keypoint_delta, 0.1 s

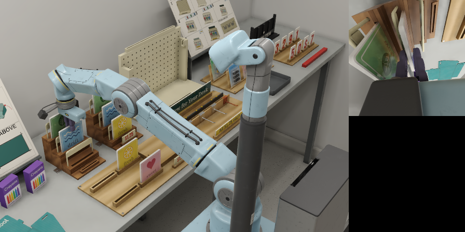R -373 1011 1457, 0 100 -1, 78 -1 -63, 12. Base. Camera 2017, 0 55 83, 100 -1 0

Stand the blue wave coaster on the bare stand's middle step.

R500479501500500500500500500 B500500500
